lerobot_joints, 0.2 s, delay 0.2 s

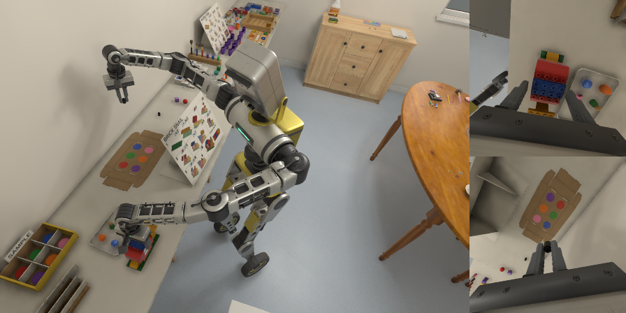R joints 109 73 -88 79 -89 110 -83, 421 -495 1132, 0 0 -100, 100 -2 0, 14. L joints 80 -2 -94 30 88 -79 -106, 590 52 888, 0 0 -100, 65 -76 0, 75. Torso joints 452. Base. Camera 598 568 1892, -42 -52 -74, -84 54 10
{"right_j1.pos": 108.5, "right_j2.pos": 73.2, "right_j3.pos": -88.1, "right_j4.pos": 78.6, "right_j5.pos": -88.6, "right_j6.pos": 110.2, "right_j7.pos": -82.9, "right_grip.pos": 13, "left_j1.pos": 79.5, "left_j2.pos": -2.2, "left_j3.pos": -93.8, "left_j4.pos": 30.4, "left_j5.pos": 87.6, "left_j6.pos": -79.1, "left_j7.pos": -106.1, "left_grip.pos": 68, "t1.pos": 452.4, "forward.pos": 0.0, "left.pos": 0.0, "turn_left.pos": 0.0}

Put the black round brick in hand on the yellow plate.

{"right_j1.pos": 108.0, "right_j2.pos": 67.9, "right_j3.pos": -86.8, "right_j4.pos": 87.0, "right_j5.pos": -84.1, "right_j6.pos": 110.1, "right_j7.pos": -68.3, "right_grip.pos": 0, "left_j1.pos": 85.1, "left_j2.pos": 12.7, "left_j3.pos": -95.6, "left_j4.pos": 54.4, "left_j5.pos": 90.0, "left_j6.pos": -81.5, "left_j7.pos": -97.3, "left_grip.pos": 68, "t1.pos": 450.9, "forward.pos": -0.1, "left.pos": 0.0, "turn_left.pos": 0.0}
